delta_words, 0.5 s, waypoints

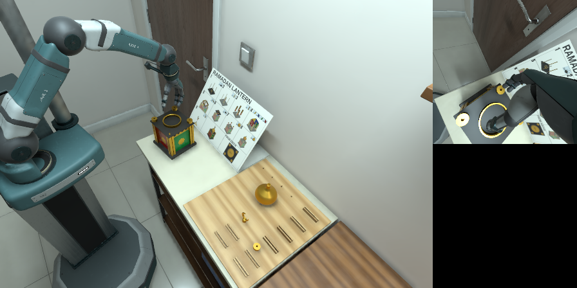R -179 737 919, -22 88 -42, 48 47 74, 79, tips 15 0 124, 24 94 125, 7 94 125. Base. Camera 943, 2 73 68, 100 -3 0

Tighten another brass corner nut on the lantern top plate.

R left 2 up 6 near 6 tipnear 7 ccw 12 tipleft 5t500500500i500500500m500500500 B500500500
